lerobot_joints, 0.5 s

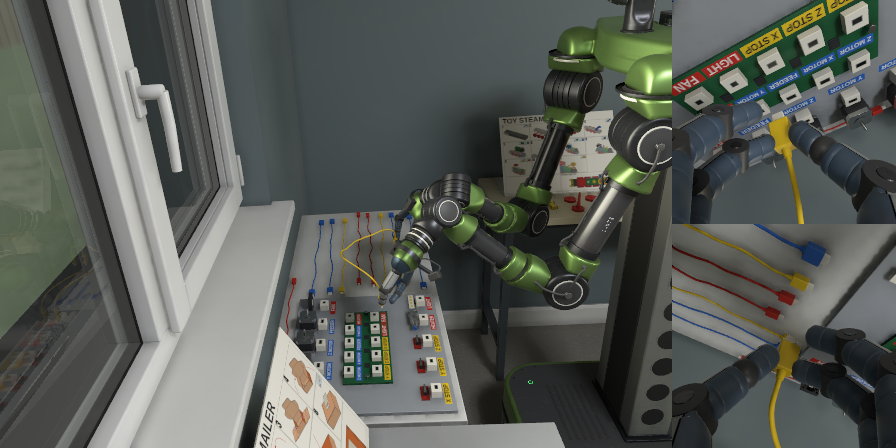R joints -39 22 105 115 102 81, 587 -10 152, 50 -10 -86, -38 87 -32, 12, tips 0 -12 146, 12 23 147, -12 11 144. L joints -3 16 115 143 82 58, 639 268 147, 46 3 -89, 46 85 26, 12, tips 0 12 145, 12 -23 147, -12 -11 145. Torso joints 491. Base. Camera 662 1365 877, 6 -90 -44, -100 -3 -8
{"right_j1.pos": -38.6, "right_j2.pos": 21.6, "right_j3.pos": 105.4, "right_j4.pos": 115.5, "right_j5.pos": 101.5, "right_j6.pos": 80.8, "right_grip.pos": 9, "right_thumb_x.pos": 0.0, "right_thumb_y.pos": -11.8, "right_thumb_z.pos": 145.6, "right_index_x.pos": 11.5, "right_index_y.pos": 22.9, "right_index_z.pos": 146.8, "right_middle_x.pos": -11.5, "right_middle_y.pos": 11.4, "right_middle_z.pos": 144.0, "left_j1.pos": -2.7, "left_j2.pos": 15.6, "left_j3.pos": 115.3, "left_j4.pos": 142.9, "left_j5.pos": 82.0, "left_j6.pos": 58.3, "left_grip.pos": 9, "left_thumb_x.pos": 0.0, "left_thumb_y.pos": 11.7, "left_thumb_z.pos": 144.8, "left_index_x.pos": 11.5, "left_index_y.pos": -22.9, "left_index_z.pos": 146.9, "left_middle_x.pos": -11.5, "left_middle_y.pos": -11.4, "left_middle_z.pos": 145.0, "t1.pos": 490.7, "forward.pos": 0.0, "left.pos": 0.0, "turn_left.pos": 0.0}

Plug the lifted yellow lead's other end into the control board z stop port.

{"right_j1.pos": -40.7, "right_j2.pos": 23.7, "right_j3.pos": 103.2, "right_j4.pos": 114.1, "right_j5.pos": 103.4, "right_j6.pos": 81.7, "right_grip.pos": 0, "right_thumb_x.pos": 0.0, "right_thumb_y.pos": 6.3, "right_thumb_z.pos": 137.2, "right_index_x.pos": 11.5, "right_index_y.pos": 23.0, "right_index_z.pos": 146.8, "right_middle_x.pos": -11.5, "right_middle_y.pos": -11.2, "right_middle_z.pos": 132.0, "left_j1.pos": 4.2, "left_j2.pos": 12.6, "left_j3.pos": 110.0, "left_j4.pos": 146.9, "left_j5.pos": 71.0, "left_j6.pos": 62.3, "left_grip.pos": 0, "left_thumb_x.pos": 0.0, "left_thumb_y.pos": -4.9, "left_thumb_z.pos": 137.0, "left_index_x.pos": 11.5, "left_index_y.pos": -23.3, "left_index_z.pos": 146.8, "left_middle_x.pos": -11.5, "left_middle_y.pos": 12.6, "left_middle_z.pos": 132.0, "t1.pos": 490.7, "forward.pos": 0.2, "left.pos": -0.1, "turn_left.pos": 0.0}
